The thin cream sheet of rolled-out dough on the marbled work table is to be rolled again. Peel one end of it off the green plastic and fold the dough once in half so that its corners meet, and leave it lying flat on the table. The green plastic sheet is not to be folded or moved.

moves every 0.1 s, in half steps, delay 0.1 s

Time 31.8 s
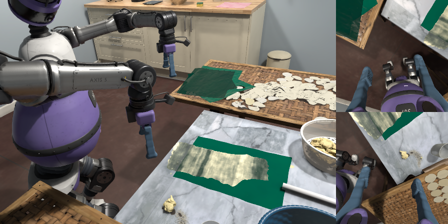C532 R481616400500600500528500404100e418540355 L496609518500600500528500404100e443564578

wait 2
R499504496500498500500
R497508493502492500500e494520489
R498514491504488501500e494538480
R498520489504484501500e494548477
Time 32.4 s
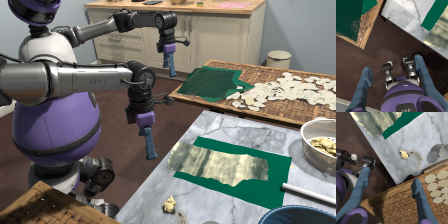C532 R481617400500600501530501405100e418542354 L495609518500600500528500404100e443564578

R497524493504478501500e495556475
R498530500506472501500e502566478
R499534506506466501500e510574481
R503536515504462501500e519578485
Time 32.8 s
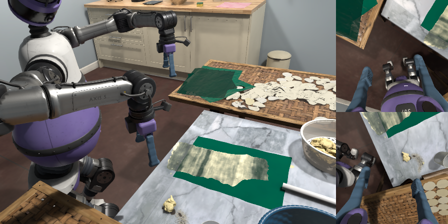C532 R480622398499600505546505411100e417554349 L495609518500600500528500404100e443564578

R507534526502458498500e530574493
R510532532500454498500e537572499
R513526539498452498500e544562506
R516520542496454497500
